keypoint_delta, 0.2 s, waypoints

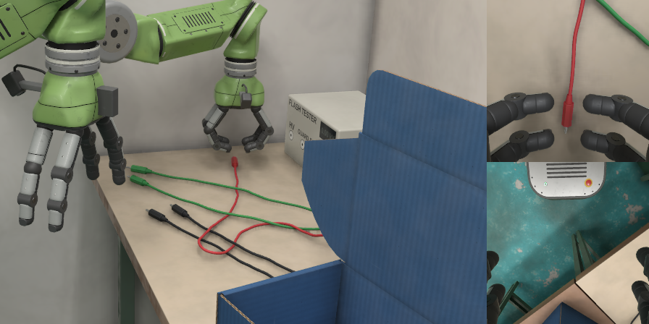R -178 383 878, 0 100 0, 33 0 94, 126, tips 18 -74 147, 18 74 147, -18 74 147, -18 -74 147. L 14 532 1462, 0 100 0, -99 0 -13, 23, tips 18 20 130, 18 -20 131, -18 -20 131, -18 20 131. Base. Camera 571, 2 36 93, 100 -5 0

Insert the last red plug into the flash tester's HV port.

R500500500500500501500500501 L500516498499500502499500498t500500500i500500500m500500500r500500500 B500500500
